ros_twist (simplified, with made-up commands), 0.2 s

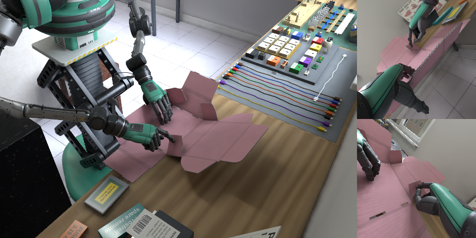R 488 -138 793, 28 21 -94, 75 57 34, 0, tips 32 78 95, 29 110 121, 5 41 64, -10 37 59, -22 38 54. L 364 14 763, 24 -2 -97, -91 33 -23, 93, tips 15 7 125, 21 -100 126, 4 -103 125, -12 -101 121, -28 -100 105. Base. Camera 942 -649 1535, -43 61 -67, 81 59 2

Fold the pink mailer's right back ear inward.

right_twist: {linear: {x: 0.010, y: 0.076, z: -0.052}, angular: {x: 0.00, y: -0.01, z: -0.49}}
right_gripper: {position: 0.000}
right_thumb: {thumb_x: 0.000, thumb_y: 0.000, thumb_z: 0.000}
right_index: {index_x: 0.000, index_y: 0.000, index_z: 0.000}
right_middle: {middle_x: 0.000, middle_y: 0.000, middle_z: 0.000}
right_ring: {ring_x: 0.000, ring_y: 0.000, ring_z: 0.000}
right_little: {little_x: 0.000, little_y: 0.000, little_z: 0.000}
left_twist: {linear: {x: 0.000, y: 0.000, z: 0.000}, angular: {x: 0.00, y: 0.00, z: 0.00}}
left_gripper: {position: 0.078}
left_thumb: {thumb_x: 0.000, thumb_y: 0.000, thumb_z: 0.000}
left_index: {index_x: 0.000, index_y: 0.000, index_z: 0.000}
left_middle: {middle_x: 0.000, middle_y: 0.005, middle_z: 0.000}
left_ring: {ring_x: 0.000, ring_y: 0.000, ring_z: 0.000}
left_little: {little_x: 0.000, little_y: 0.000, little_z: 0.000}
cmd_vel: {linear: {x: 0.000, y: 0.000}, angular: {z: 0.00}}
